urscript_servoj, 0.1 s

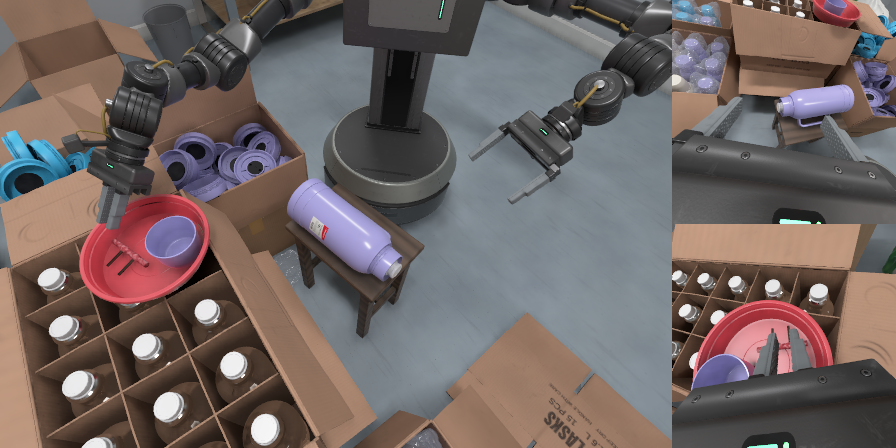R joints 67 27 -13 48 -35 -62 -131, 829 -497 721, 69 -25 -68, -34 -94 -1, 17. L joints 87 56 -78 108 -44 3 -91, 611 209 751, 47 -67 -58, -82 -57 0, 110. Torso joints 400. Camera 1130 4 1277, -55 -12 -83, -19 98 -1
servoj([1.1770, 0.4727, -0.2339, 0.8429, -0.6139, -1.0867, -2.2837]) # right
rq_move(216) # right
servoj([1.5101, 0.9783, -1.3626, 1.8803, -0.7736, 0.0606, -1.5917]) # left
rq_move(0) # left
set_torso([0.400])

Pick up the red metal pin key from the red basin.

servoj([1.1735, 0.4703, -0.2963, 0.7561, -0.5354, -0.9883, -2.3155]) # right
rq_move(220) # right
servoj([1.5098, 0.9784, -1.3626, 1.8798, -0.7735, 0.0617, -1.5922]) # left
